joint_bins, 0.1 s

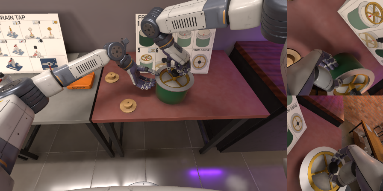R joints 114 9 -126 76 109 -102 158, 567 -139 147, 0 0 -100, -24 -97 0, 32, tips 13 22 124, 24 69 126, 6 70 125, -10 43 56, -22 42 51. L joints 69 26 -73 82 97 -64 127, 582 -50 93, -11 -97 -24, -13 -22 97, 35, tips 15 -19 125, 21 -69 125, 4 -69 125, -12 -70 122, -28 -72 109. Torso joints 606. Base. Head 0 51. Camera 122 1 532, 62 0 -78, 0 -100 0

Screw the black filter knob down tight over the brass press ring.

128 128 128 128 128 128 128 127 128 128 128 128 128 128 128 130 128 128 129 130 128 128 131 128 128 128 128 128 128 128 51 128 128 128 128 128 128 128 128 128 128 128 128 128 128 128 128 128 128 128 128 128
